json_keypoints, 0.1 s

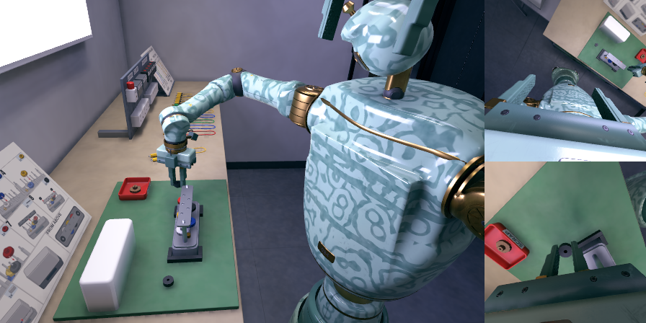R 398 -436 92, 1 -1 -100, -74 67 -1, 23. L 298 107 594, 17 0 -99, 0 -100 0, 110. Base. Camera 594 389 631, -40 -78 -48, -90 44 4
{"right": {"points": [396.4, -435.5, 211.8, 413.9, -450.9, 92.1, 381.8, -421.7, 91.5]}, "left": {"points": [277.7, 107.1, 712.7, 298.6, 42.2, 594.5, 298.1, 172.1, 594.4]}, "base": [0.0, 0.0, 0.000]}

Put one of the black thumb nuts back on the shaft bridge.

{"right": {"points": [398.2, -425.3, 237.4, 414.6, -430.3, 117.4, 382.3, -421.4, 117.3]}, "left": {"points": [277.6, 107.1, 712.7, 298.5, 42.1, 594.6, 298.0, 172.1, 594.5]}}
